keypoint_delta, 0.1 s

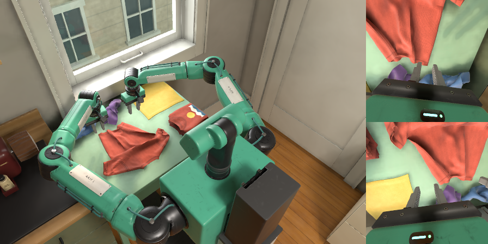R -242 1044 1037, -7 100 1, -76 -5 -65, 37. L -406 1074 931, -1 100 2, -83 1 -55, 29. Base. Camera 1912, 0 74 67, 100 -1 0

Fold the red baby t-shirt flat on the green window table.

R505502510498501487504499493 L501513511505500497498501491 B500500500
